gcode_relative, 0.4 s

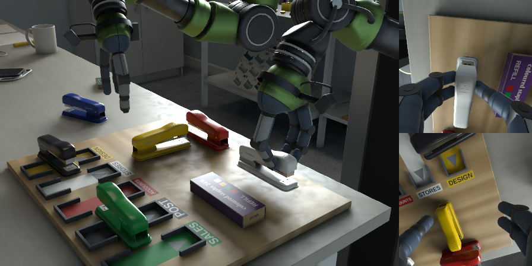R 501 -241 873, 0 0 -100, -26 -96 0, 90, tips 0 -54 145, 12 52 147, -12 52 147. L 376 67 826, -5 -2 -100, 100 1 -5, 20, tips 0 18 144, 12 -19 146, -12 -19 146. Camera 873 525 1160, -54 -74 -40, -80 59 -1

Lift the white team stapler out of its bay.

T1 G91 G1 X0.0 Y0.0 Z0.0 A0.0 B0.0 C0.0 S90.2
T2 G91 G1 X0.1 Y0.3 Z-3.2 A-0.1 B0.1 C0.0 S4.9
